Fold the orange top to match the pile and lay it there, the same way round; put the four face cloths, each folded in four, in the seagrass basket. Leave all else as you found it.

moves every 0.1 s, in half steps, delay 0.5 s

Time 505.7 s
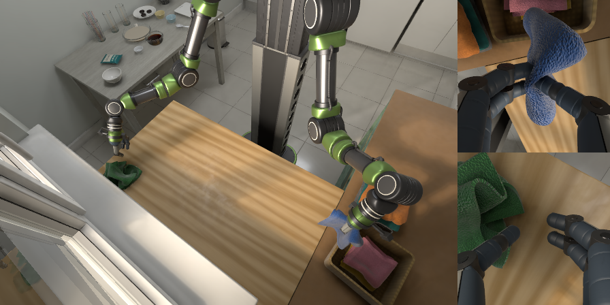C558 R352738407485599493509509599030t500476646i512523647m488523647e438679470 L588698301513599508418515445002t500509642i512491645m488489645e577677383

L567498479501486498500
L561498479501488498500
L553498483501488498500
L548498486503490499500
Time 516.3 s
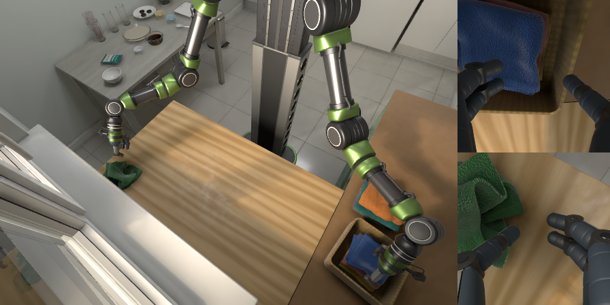C558 R352738407485599493509509599030t500476646i512523647m488523647e438679470 L605721273499600494433495426067t500543645i512458646m488458647e588666370

L502468515492500487500t500504500i500496500m500496500
L501472517490500486500t500506500i500493500m500493500
L500474519488500486500t500504500i500496500m500496500
L500474521488500486500t500506500i500494500m500493500
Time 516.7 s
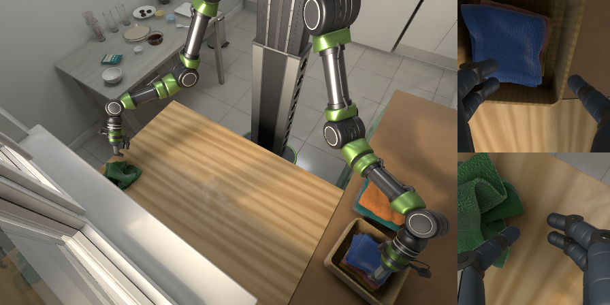C558 R352738407485599493509509599030t500476646i512523647m488523647e438679470 L605713274504600493433498426078t500548646i512453646m488453647e586668372

L497474522487500488500m500496500
L497476524487500488500t500506500i500494500m500494500
L497478524487500488500
L498482527488500486500t500506500i500494500m500494500
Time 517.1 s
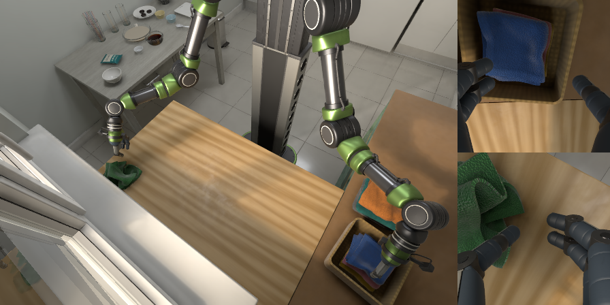C558 R352738407485599493509509599030t500476646i512523647m488523647e438679470 L605707276512599489432500426089t500554646i512447647m488447647e584671375

L496484526490500486500
L495486528490500486500t500506500i500494500m500494500
L496488526489500488500
L496492526489500488500t500504500i500495500m500495500
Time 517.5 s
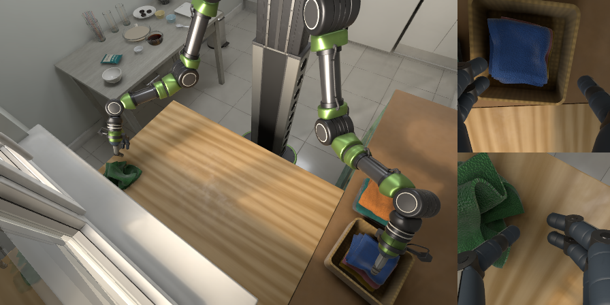C558 R352738407485599493509509599030t500476646i512523647m488523647e438679470 L605703279519597482432500426101t500560646i512441647m488441647e582675381

L497494522490500491500t500504500i500496500m500496500
L498496520492500491500
L499498516i500499500
L499498510
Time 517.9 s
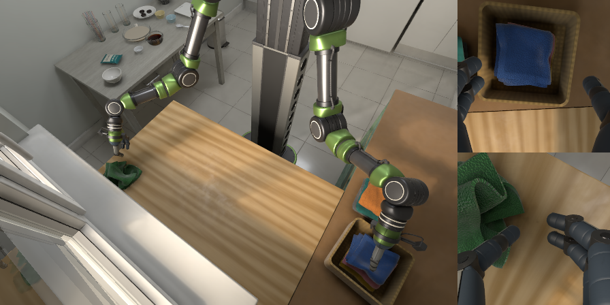C558 R352738407485599493509509599030t500476646i512523647m488523647e438679470 L605700283526593476432500426114t500566646i512435647m488435647e579679387

L500500506499500497500
hold
hold
hold
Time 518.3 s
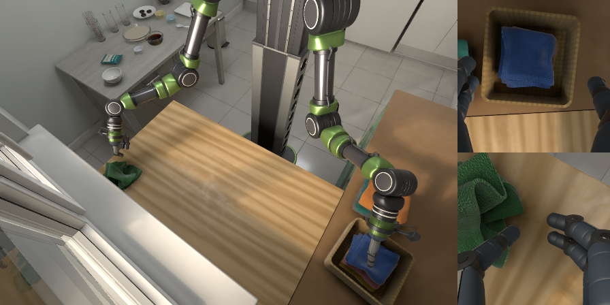C558 R352738407485599493509509599030t500476646i512523647m488523647e438679470 L604699286532590470432500426125t500571646i512429647m488429647e577682393

R499500502501498498500t500501500i500499500m500499500 L490496505501500503500
R495502503 L479496508503500503500
R492502504499496497500 L467496513506502506500
R490504505499494497500 L458496514506502506500
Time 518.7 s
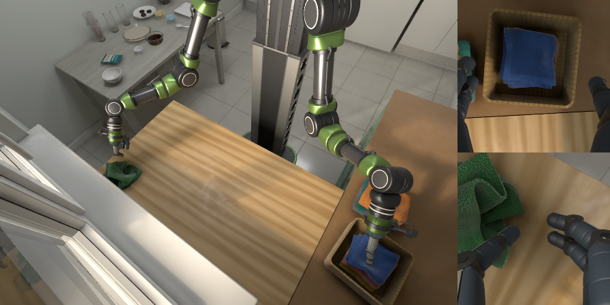C558 R352738407485599493509509599030t500476646i512523647m488523647e438679470 L604699287534589469432500426126t500572646i512429647m488429647e576682395

R488504505499492496500 L448494519510502509500
R486506504499492496500 L438494523510502509500
R486508504500492494500 L430494524513504512500
R486510504500492494500 L423494526513504512500
R487510502500490494500 L418496527515506513500
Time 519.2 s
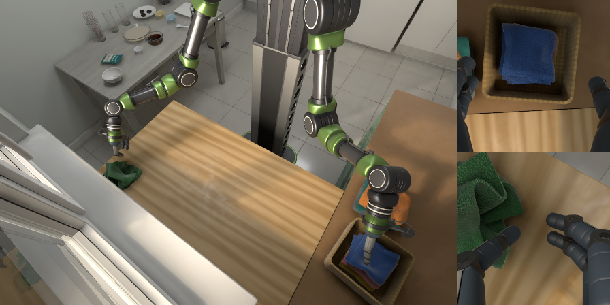C558 R352739407486599493508509599028t500477646i512522647m488522647e437678470 L601699288532590471432500426126t500572646i512429647m488429647e575682395

R489512501500490494500 L418494529515504513500
R492512500498490493500 L418496529515504513500
R492512498498490493500 L418496529515504513500
R492514498500490494500 L418498529514506515500
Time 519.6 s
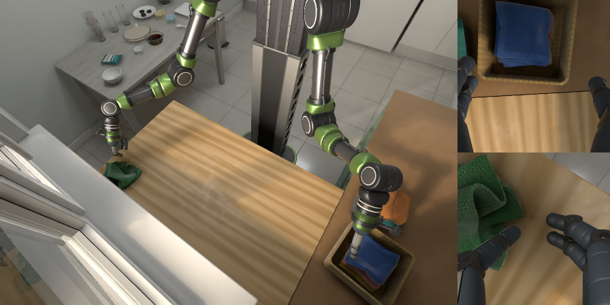C558 R350740408489599492504509600028t500477646i512522647m488522647e433676469 L592699291527593475431501427126t500572646i512429647m488429647e573683395

R493514496499490496500 L418498529514506515500
R495514496499490496500 L418498529516506516500
R495514494499490496500 L418498529517504514500
R495514494500490494500 L418498529515504513500
